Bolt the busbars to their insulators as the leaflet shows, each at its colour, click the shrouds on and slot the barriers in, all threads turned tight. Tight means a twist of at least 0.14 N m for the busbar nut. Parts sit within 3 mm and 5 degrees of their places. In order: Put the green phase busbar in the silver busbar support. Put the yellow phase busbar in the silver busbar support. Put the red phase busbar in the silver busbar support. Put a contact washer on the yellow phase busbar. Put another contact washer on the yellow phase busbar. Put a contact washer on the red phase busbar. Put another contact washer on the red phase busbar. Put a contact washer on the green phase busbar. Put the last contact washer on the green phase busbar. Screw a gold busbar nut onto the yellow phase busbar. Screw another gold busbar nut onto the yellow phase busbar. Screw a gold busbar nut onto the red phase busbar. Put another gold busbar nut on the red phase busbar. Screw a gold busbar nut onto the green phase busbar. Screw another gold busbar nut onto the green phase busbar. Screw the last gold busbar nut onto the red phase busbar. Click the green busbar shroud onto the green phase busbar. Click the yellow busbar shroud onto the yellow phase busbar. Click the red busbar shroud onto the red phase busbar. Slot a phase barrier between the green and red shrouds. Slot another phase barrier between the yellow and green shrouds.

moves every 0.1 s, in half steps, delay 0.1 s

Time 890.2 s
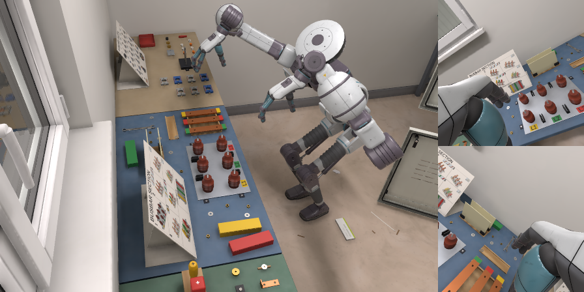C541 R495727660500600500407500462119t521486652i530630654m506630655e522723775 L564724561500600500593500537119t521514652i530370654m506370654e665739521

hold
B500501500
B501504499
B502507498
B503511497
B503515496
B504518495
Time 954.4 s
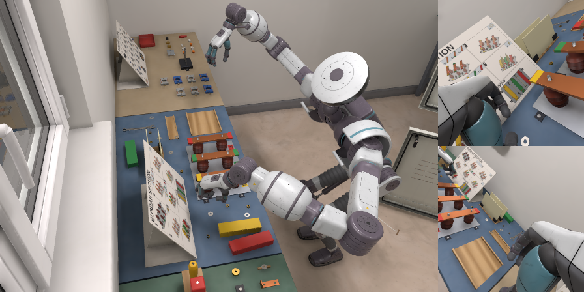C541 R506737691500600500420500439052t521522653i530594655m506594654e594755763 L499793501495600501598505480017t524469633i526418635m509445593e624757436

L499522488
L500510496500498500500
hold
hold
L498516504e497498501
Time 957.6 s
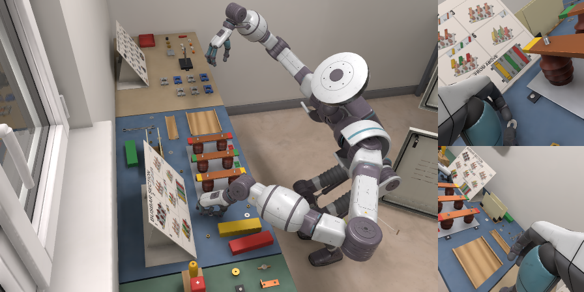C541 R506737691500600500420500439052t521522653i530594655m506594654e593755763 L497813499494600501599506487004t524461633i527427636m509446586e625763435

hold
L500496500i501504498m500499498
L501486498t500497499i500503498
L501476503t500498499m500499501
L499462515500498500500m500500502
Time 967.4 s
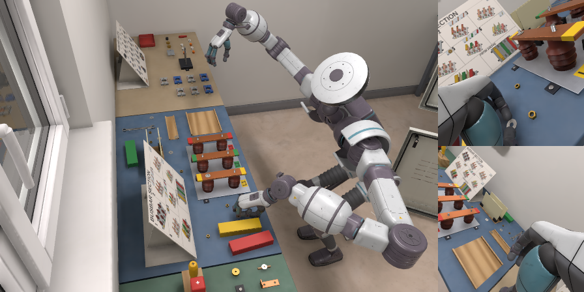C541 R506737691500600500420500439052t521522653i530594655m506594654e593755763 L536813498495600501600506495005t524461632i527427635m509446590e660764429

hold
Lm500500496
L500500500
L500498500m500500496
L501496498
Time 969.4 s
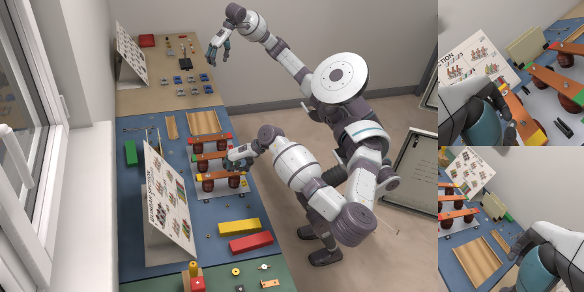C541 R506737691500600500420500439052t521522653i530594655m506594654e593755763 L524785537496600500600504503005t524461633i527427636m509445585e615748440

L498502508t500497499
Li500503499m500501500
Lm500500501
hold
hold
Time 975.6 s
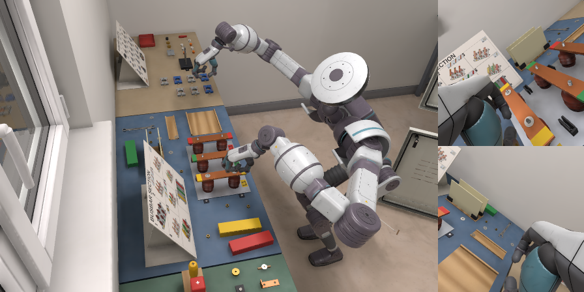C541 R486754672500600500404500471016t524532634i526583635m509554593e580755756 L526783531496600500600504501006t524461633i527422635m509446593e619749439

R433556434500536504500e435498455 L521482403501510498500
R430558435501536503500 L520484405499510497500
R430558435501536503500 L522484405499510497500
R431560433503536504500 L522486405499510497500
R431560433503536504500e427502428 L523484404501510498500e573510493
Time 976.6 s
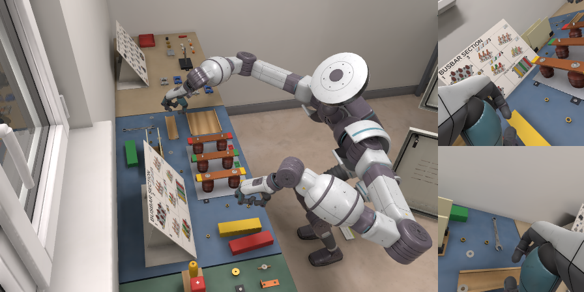C541 R448785637497600501407497537016t524532634i526583635m509554593e542758722 L537774479500600500598500481006t524461633i527422635m509446593e660757430

R432556436503536504500e443512396 L513490444
R443550446501530503500e454514406 L507496465498502499500
R458534460501520503500e471510433 L502498488498502499500
R475520478501512503500
R489512490501506503500 L501498503
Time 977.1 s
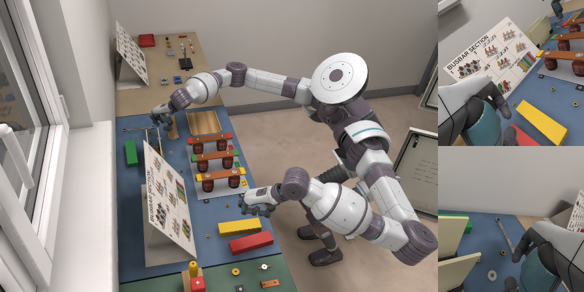C541 R434797623497600503420496560016t524532634i526583635m509554593e529761697 L539772468500600500597500477006t524461633i527422635m509446593e666758429

R496502495
hold
hold
hold
R496518498
R493536496
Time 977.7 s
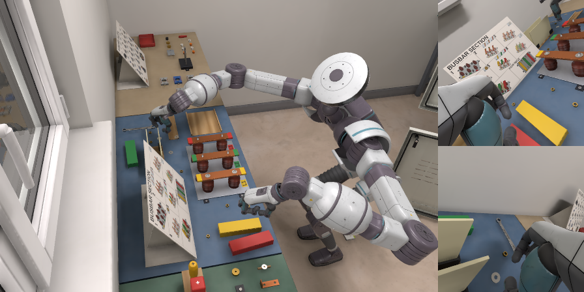C541 R433798622496600503421495561016t524532634i526583635m509554593e528761695 L539772468500600500597500478006t524461633i527422635m509446593e665758430

R489554495
R489558495
R495548497e499518497
R498528499e500506500
R502514501
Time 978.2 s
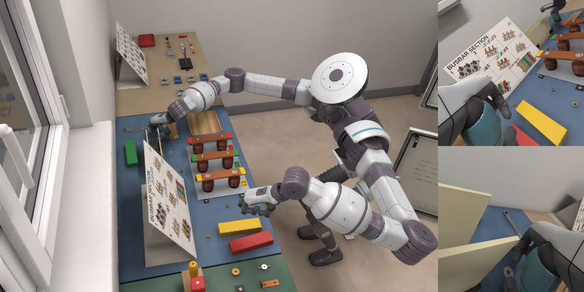C541 R430811621496600503421495561016t524532634i526583635m509554593e527767693 L539772468500600500597500478006t524461633i527422635m509446593e665758430

hold
R500502500
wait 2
Rt500504500i500497501
Rt500505500i501496501
Ri501495500
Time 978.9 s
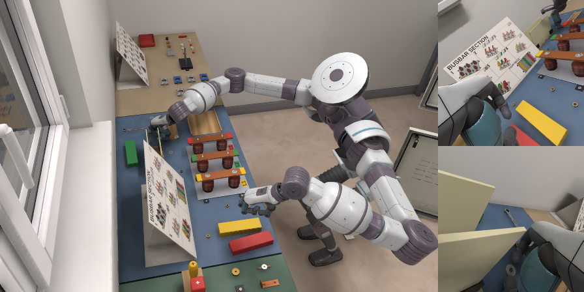C541 R431812621496600503421495561013t524535633i526582635m509554593e527768693 L539772468500600500597500478006t524461633i527422635m509446593e665758430

Ri501494500
Rt500501500i500495500
Rt500501500i500495500
Rt500502500i501495500
Rt500503500i501495500
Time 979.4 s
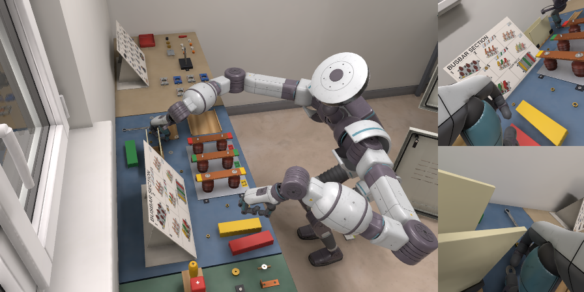C541 R431812621496600503421495561005t524538633i527574636m509554593e527768693 L539772468500600500597500478006t524461633i527422635m509446593e665758430

Rt500500499i500499499
Rt500502498i500497497m500500497
R500504500t500503498m500499496
R500504500t500504499i501496499m500499496
Rm500500496
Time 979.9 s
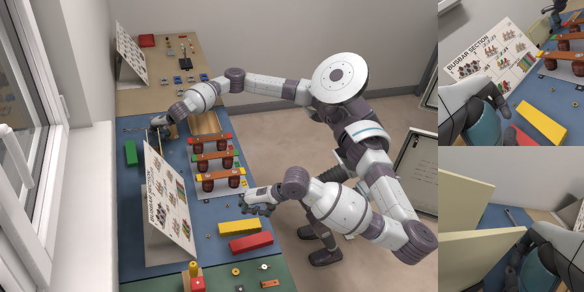C541 R431812621496600503421495561005t524538633i527573635m509553590e527768693 L539772468500600500597500478006t524461633i527422635m509446593e665758430

Rm500500496
R498506499m500500496
Rm500500496
hold
Rt500504499m500501497
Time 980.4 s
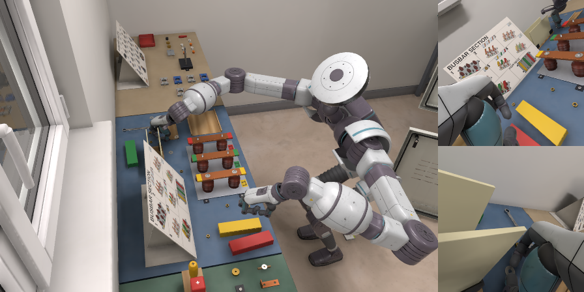C541 R431812621496600503421495561005t524538633i527573636m509554584e527768693 L539772468500600500597500478006t524461633i527422635m509446593e665758430

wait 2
R500500500
R500496500
R498486499
R503474499500498500500
R518464491500492500500
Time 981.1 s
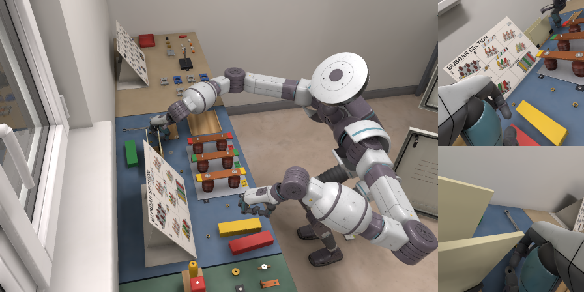C541 R430810621496600503421495561005t524538633i527573636m509555581e527767693 L539772468500600500597500478006t524461633i527422635m509446593e665758430

R533456483500486500500
R549442476500478500500e510474525
R559430469500472500500e513466531
R566424464500468500500e511468526
R567426465499468497500e513470527
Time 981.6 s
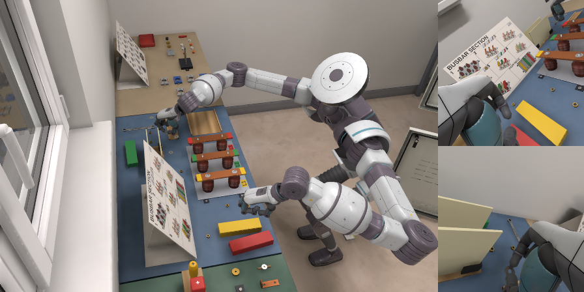C541 R442795615495600503411494545005t524538633i527573636m509555581e529762699 L539772468500600500597500478006t524461633i527422635m509446593e665758430

R572436461499468497500e511474522
R577448459499468497500e511480522
R586468455499468497500e511488522
R590484452499468497500
R590498452499468497500
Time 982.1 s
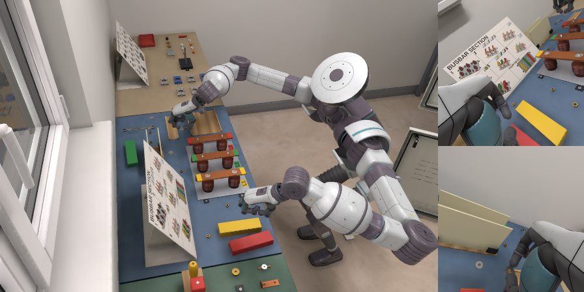C541 R464782604494600501402494517005t524538633i527573636m509555581e533756705 L539772468500600500597500478006t524461633i527422635m509446593e665758430

R585512456499472497500
R565516466499478497500
R541514478499486497500e502504505
R522508489e501498503
R509504496500498500500
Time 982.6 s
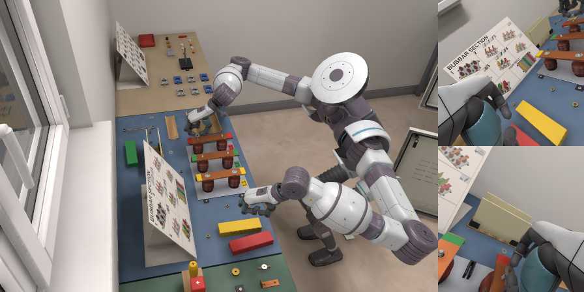C541 R481784595494600500400495497005t524538633i527573636m509555581e534757707 L539772468500600500597500478006t524461633i527422635m509446593e665758430

hold
hold
hold
R500508500
R500514500
R497512501
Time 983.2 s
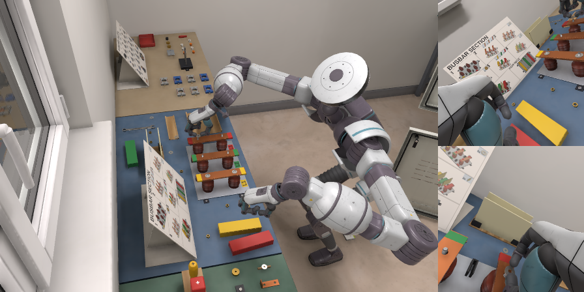C541 R481785595494600500400494496005t524538633i527573636m509555581e534758708 L539772468500600500597500478006t524461633i527422635m509446593e665758430

R496508503
R496508503
R496508503
R497508501
R500506500
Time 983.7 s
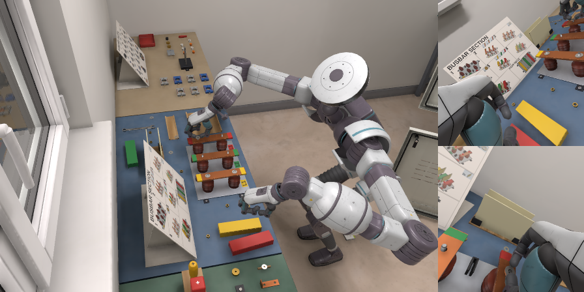C541 R481788596494600500400494496005t524538633i527573636m509555581e534759708 L539772468500600500597500478006t524461633i527422635m509446593e665758430

R503504499
hold
hold
hold
R500504500
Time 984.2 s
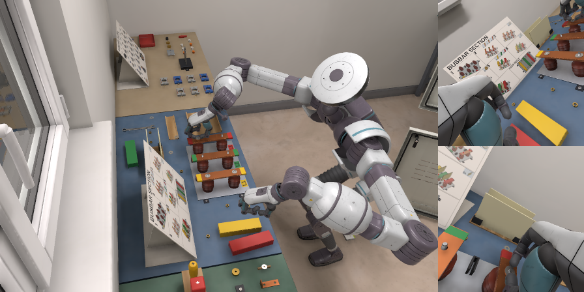C541 R481788596494600500400494496005t524538633i527573636m509555581e534760708 L539772468500600500597500478006t524461633i527422635m509446593e665758430

R500508500
R500510500
R500510500
hold
hold
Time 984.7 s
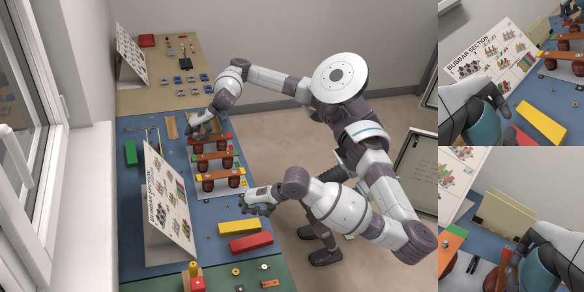C541 R481790595494600500400494496005t524538633i527573636m509555581e534761708 L539772468500600500597500478006t524461633i527422635m509446593e665758430

hold
R500500500
hold
hold
hold
Rt500502499i500497498
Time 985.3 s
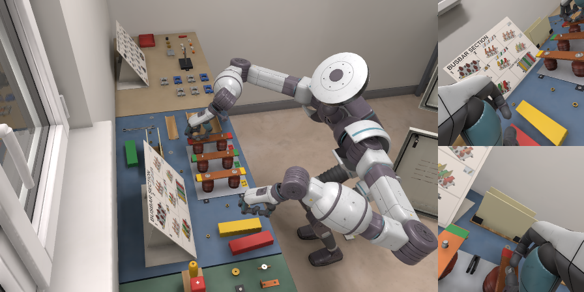C541 R481790595494600500400494496005t524538633i527573636m509555581e534761708 L539772468500600500597500478006t524461633i527422635m509446593e665758430

Rt500501500i500499500
Rt500499500i500501500
hold
Rt500498500i500502500
Rt500498500i500502500
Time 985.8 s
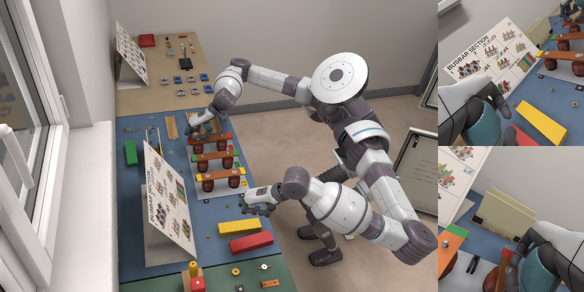C541 R481790595494600500400494496006t524537633i527574636m509555581e534761708 L539772468500600500597500478006t524461633i527422635m509446593e665758430

Rt500495500i500504500
Rt500495500i499508500m500500505
Rt500496500i499506499m500500507
Rt500497500m500500508
R500498500m500500506
R500494500m500500504
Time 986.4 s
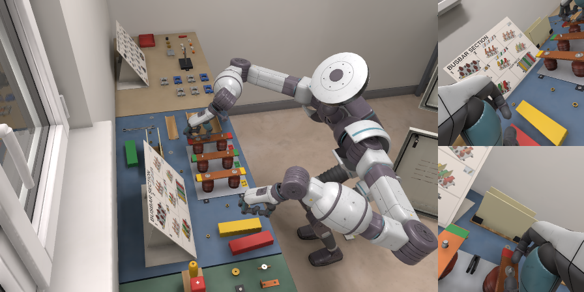C541 R481790596494600500400494496015t524532633i526582635m509554588e534761708 L539772468500600500597500478006t524461633i527422635m509446593e665758430

R500486500t500501500
R500476500t500502500m500500501
R496472500500504500500t500503500
R488474498500512500500
R479480498500522500500t500502500
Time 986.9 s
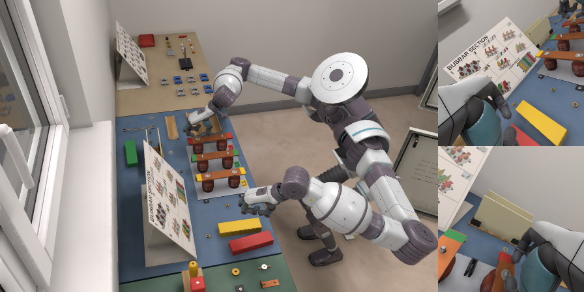C541 R480785596494600500400494497015t524533633i526582635m509554592e534759708 L539772468500600500597500478006t524461633i527422635m509446593e665758430

R468486497500532500500e483482462
R461492498500536500500e481484454
R459492497500538500500e482480452
R459496497500538500500e485464454
R459496497502538501500e491446457
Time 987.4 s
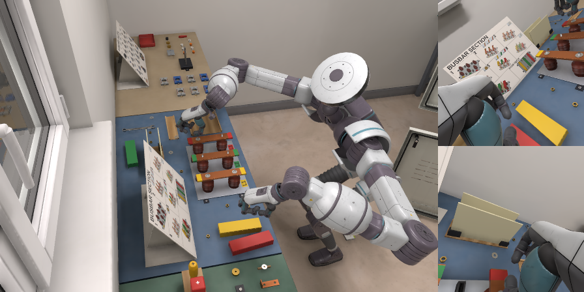C541 R472782595496600501403495526013t524535633i526582635m509554592e529755697 L539772468500600500597500478006t524461633i527422635m509446593e665758430

R461500498502538501500e493440453
R459500497499538502500e495436453
R460508500500538500500e499440450 Le501500498
R460512500502538501500e500442448
R464520500502538501500e497458445
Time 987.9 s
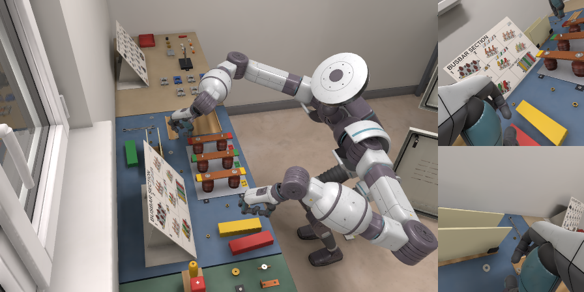C541 R461782594497600502419496559013t524535633i526582635m509554592e527739685 L539772468500600500597500478006t524461633i527422635m509446593e665758430

R470526498499538502500e494474443
R474532498499538502500e493486444
R478534500500538500500e496484446
R484536501502536501500e496482442
R489536499502536501500e499484445
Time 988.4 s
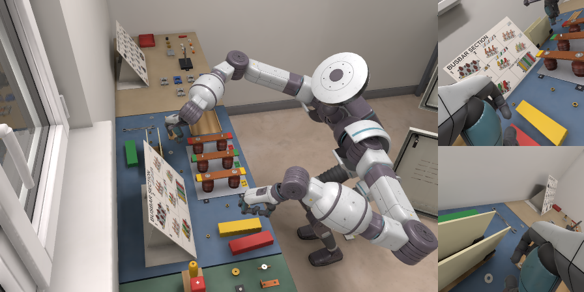C541 R453790594498600503445496584013t524535633i526582635m509554592e526732670 L539772468500600500597500478006t524461633i527422635m509446593e665758430

R492534498500534500500e498494452
R494526499500524500500e497498462
R496520500500514500500e500496478
R497508501500508500500e502490483
R499502502e504490493
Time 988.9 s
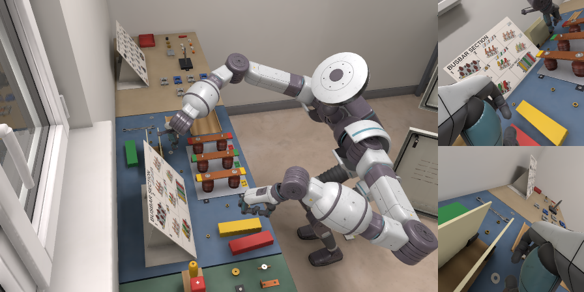C541 R450798594499600504469496595013t524535633i526582635m509554592e526730658 L539772468500600500597500478006t524461633i527422635m509446593e665758430

R500500500
hold
hold
R496516498
R495536497
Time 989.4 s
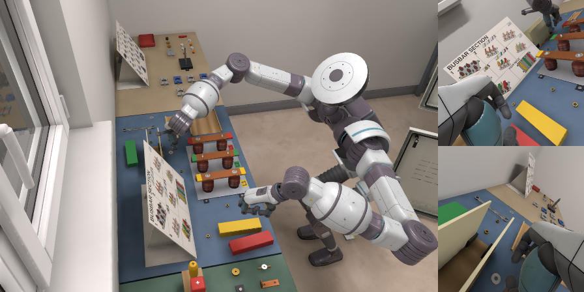C541 R450799594499600504470496595013t524535633i526582635m509554592e526728657 L539772468500600500597500478006t524461633i527422635m509446593e665758429

R492554498
R491560500e494524495
R496546500e494520495
R500528500e495516497
R502512501e496508498
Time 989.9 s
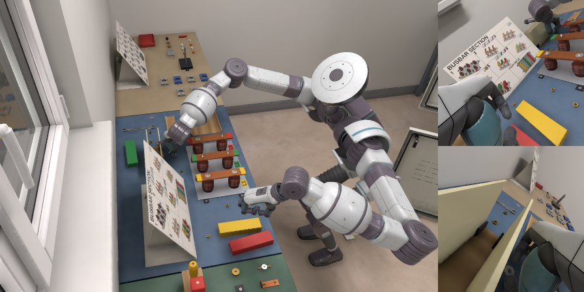C541 R449811594499600504470496595013t524535633i526582635m509554592e524735656 L539772468500600500597500478006t524461633i527422635m509446593e665758430

R500506500
R500502500 L500500500
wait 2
Ri500498500
Rt500504500i501495500
hold
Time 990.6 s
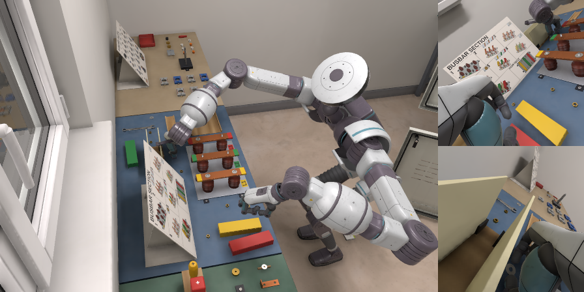C541 R449812594499600504470496595012t524535633i526581635m509554592e524736656 L539772468500600500597500478006t524461633i527422635m509446593e665758430

Ri500495500
Rt500502500i500495500
Ri500495500
Rt500502500i501495500
R500504500t500499500i500499500
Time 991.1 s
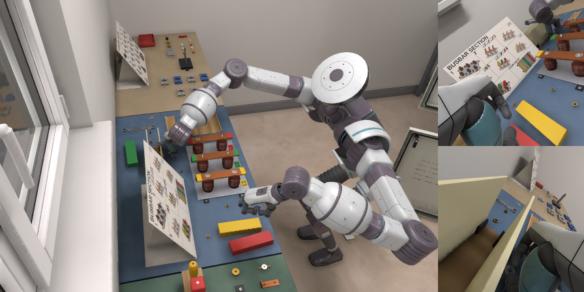C541 R449812594499600504470496595004t524539633i527574635m509554592e524736656 L539772468500600500597500478006t524461633i527422635m509446593e665758430

Rt500502499i500498499m500500498
Ri500498498m500499496
R498504499t500504499i501496499
Rm500500496
Rm500500496
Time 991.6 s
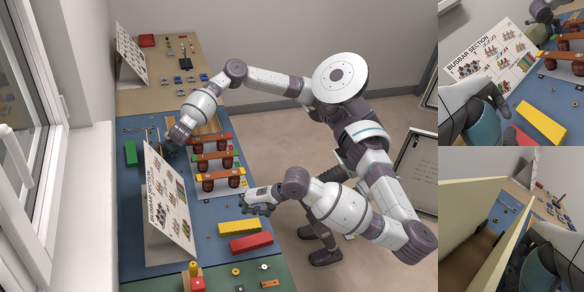C541 R449812594499600504470496595004t524539633i527573635m509553589e524736656 L539772468500600500597500478006t524461633i527422635m509446593e665758430

hold
Rm500500496
R500500500
hold
R500496500m500501498
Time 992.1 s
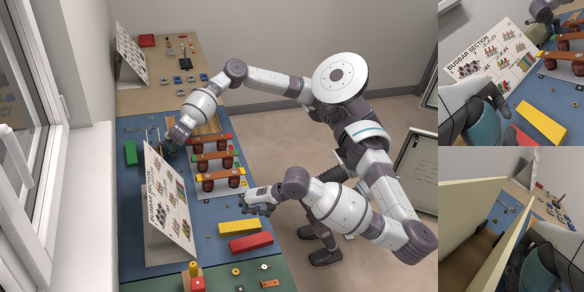C541 R449812594499600504470496595004t524539633i527573636m509554583e524736656 L539772468500600500597500478006t524461633i527422635m509446593e665758430

R500486500
R500474500i500497498m500501499
R506456501502494501500t500503499i500498499m500500501
R515440501502486501500m500500502
R522418500500478500500m500500503e520444535
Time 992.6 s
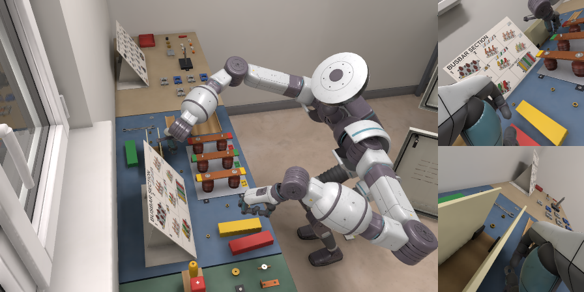C541 R450805594498600505467495594004t524539633i527573636m509555582e525733657 L539772468500600500597500478006t524461633i527422635m509446593e665758430

R530404502498472499500e525436544
R546404506500470500500e531436559
R565420509500470500500t501503499e531444563
R582446511500470500500i501497498e532454573
R597470512500470500500t501504499i501496498m500500499e531466575
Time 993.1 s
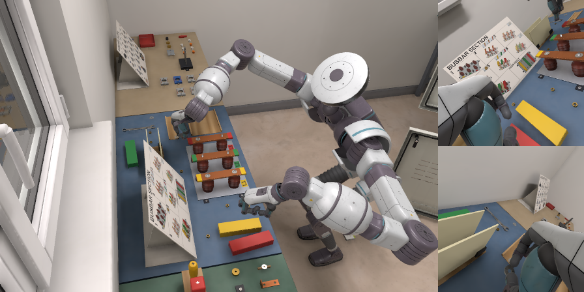C541 R462782595496600504443494582004t524539633i527573636m509555584e532717670 L539772468500600500597500478006t524461633i527422635m509446593e665758430

R606488512499470497500i501495498m500500498e530478574
R608498513499470497500t500505498e528486568
R608502513501470498500m500500498e527490566
R608504513502472496500e525492560
R606508512500472496500e523498555
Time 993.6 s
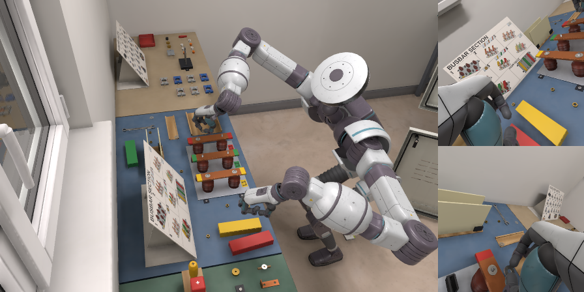C541 R491780599494600503422493563004t524539634i527573636m509555582e540711690 L539772468500600500597500477006t524461633i527422635m509446593e665758430

R599514513499472497500e515516553
R573522511499480497500e500538540
R542524506500488496500e493532521
R518520500e494518508
R507508499501498498500t501504498i500496498
